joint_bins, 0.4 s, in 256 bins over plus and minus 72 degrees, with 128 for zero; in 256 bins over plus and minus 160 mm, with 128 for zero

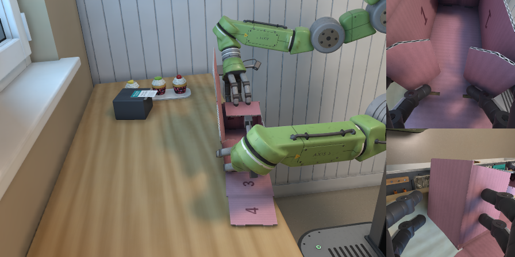R joints 18 -26 84 43 92 -141 -44, 453 -164 880, -1 61 -80, -1 80 61, 72, tips 18 -42 147, 18 46 146, -18 46 146, -18 -43 147. L joints 10 3 31 63 104 -136 47, 491 73 831, -9 -79 -61, -99 11 0, 122, tips 18 73 147, 18 -65 146, -18 -35 148, -18 30 149. Torso joints 684. Base. Camera 684 814 1326, -8 -88 -46, -99 12 -6

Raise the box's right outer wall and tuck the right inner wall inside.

119 123 125 140 111 139 132 133 128 128 128 128 126 128 128 125 128 128 128 128 128 129 128 127 128 128 128 215 128 128 128 128 128 128 128 122 125 128 127 128 128 128 128 128
